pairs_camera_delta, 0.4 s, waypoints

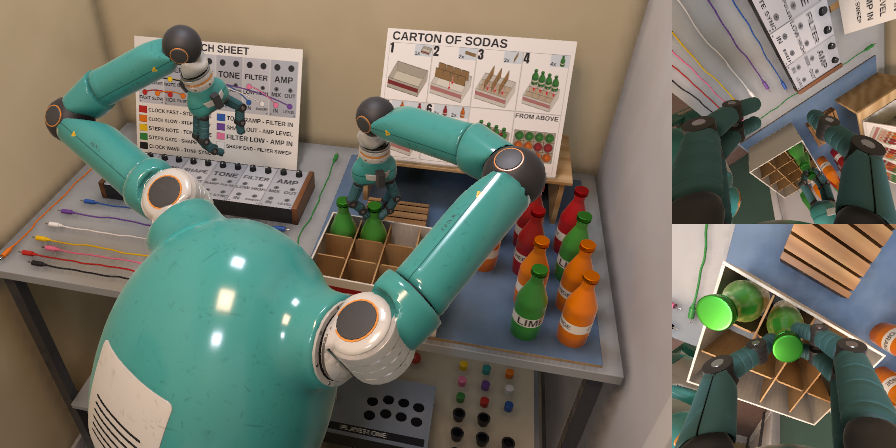R 77 -26 1281, 2 72 69, 96 -21 19, 13, tips 0 -14 144, 12 16 146, -12 15 146. L -229 -182 1305, 23 62 75, 69 -65 33, 49, tips 0 34 145, 12 -32 147, -12 -33 146. Base. Camera 955, -2 -78 -63

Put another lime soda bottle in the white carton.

R: position x=+0 y=+0 z=+0 grip=+4 thumb thumb_x=+0 thumb_y=-3 thumb_z=+0 index index_x=+0 index_y=+2 index_z=+0 middle middle_x=+0 middle_y=+2 middle_z=+0 | L: position x=+0 y=+0 z=+0 grip=+1 thumb thumb_x=+0 thumb_y=+0 thumb_z=+0 index index_x=+0 index_y=+0 index_z=+0 middle middle_x=+0 middle_y=+0 middle_z=+0
